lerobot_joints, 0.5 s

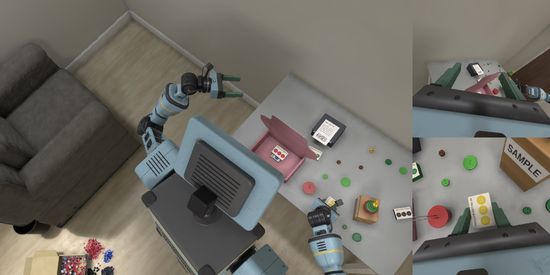R joints 49 50 -68 112 25 -64 -120, 465 -237 50, 54 5 -84, 10 -100 0, 47. L joints 19 54 20 122 -90 59 2, 463 342 411, 74 -61 -28, -53 -79 32, 88. Torso joints 500. Base. Camera 53 -243 1689, 12 36 -92, 76 -63 -15
{"right_j1.pos": 49.1, "right_j2.pos": 50.2, "right_j3.pos": -68.0, "right_j4.pos": 111.8, "right_j5.pos": 24.8, "right_j6.pos": -64.1, "right_j7.pos": -120.0, "right_grip.pos": 42, "left_j1.pos": 19.0, "left_j2.pos": 53.6, "left_j3.pos": 19.9, "left_j4.pos": 122.5, "left_j5.pos": -90.4, "left_j6.pos": 58.9, "left_j7.pos": 2.2, "left_grip.pos": 80, "t1.pos": 500.1, "forward.pos": 0.0, "left.pos": 0.0, "turn_left.pos": 0.0}

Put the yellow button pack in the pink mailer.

{"right_j1.pos": 59.6, "right_j2.pos": 41.8, "right_j3.pos": -65.9, "right_j4.pos": 119.4, "right_j5.pos": 32.1, "right_j6.pos": -83.6, "right_j7.pos": -118.2, "right_grip.pos": 37, "left_j1.pos": 17.9, "left_j2.pos": 51.6, "left_j3.pos": 14.9, "left_j4.pos": 113.4, "left_j5.pos": -82.9, "left_j6.pos": 63.6, "left_j7.pos": -22.7, "left_grip.pos": 55, "t1.pos": 500.1, "forward.pos": -0.1, "left.pos": 0.1, "turn_left.pos": 0.0}
